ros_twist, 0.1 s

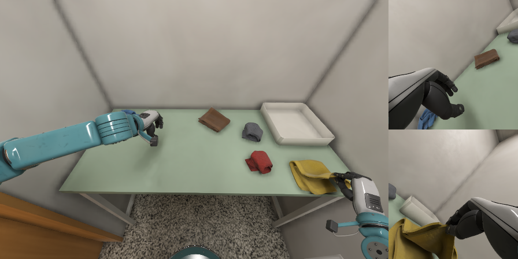R 319 -527 902, 71 -35 -62, 55 -28 79, 0, tips 16 41 125, 22 52 126, 6 42 123. L 538 104 963, 23 -9 -97, -94 25 -25, 32, tips 15 -24 124, 21 -70 125, 4 -70 125. Base. Head -5 46. Camera 148 -7 1365, 69 -6 -72, -9 -100 0

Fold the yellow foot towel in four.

right_twist: {linear: {x: 0.073, y: -0.003, z: 0.125}, angular: {x: 0.09, y: 0.21, z: 0.07}}
right_gripper: {position: 0.000}
right_thumb: {thumb_x: 0.000, thumb_y: 0.000, thumb_z: 0.000}
right_index: {index_x: 0.000, index_y: 0.000, index_z: 0.000}
right_middle: {middle_x: 0.000, middle_y: 0.000, middle_z: 0.000}
left_twist: {linear: {x: 0.000, y: 0.000, z: 0.000}, angular: {x: 0.00, y: 0.00, z: 0.00}}
left_gripper: {position: 0.032}
left_thumb: {thumb_x: 0.000, thumb_y: 0.000, thumb_z: 0.000}
left_index: {index_x: 0.000, index_y: 0.000, index_z: 0.000}
left_middle: {middle_x: 0.000, middle_y: 0.000, middle_z: 0.000}
cmd_vel: {linear: {x: 0.000, y: 0.000}, angular: {z: 0.00}}
head: {pan: 0.00, tilt: 0.00}
